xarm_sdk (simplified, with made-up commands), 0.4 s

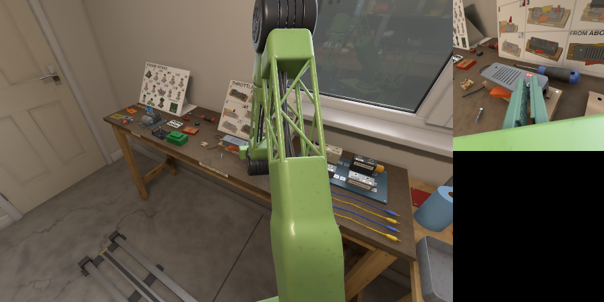R 794 -92 69, 95 -11 -28, -11 -99 2, 8. Head -12 38. Camera 24 177 652, 77 -16 -61, -21 -98 0
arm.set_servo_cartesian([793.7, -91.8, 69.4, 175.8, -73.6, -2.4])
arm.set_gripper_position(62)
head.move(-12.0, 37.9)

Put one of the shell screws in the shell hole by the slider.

arm.set_servo_cartesian([793.7, -91.7, 66.4, 175.8, -73.6, -2.4])
arm.set_gripper_position(45)
head.move(-12.1, 37.9)
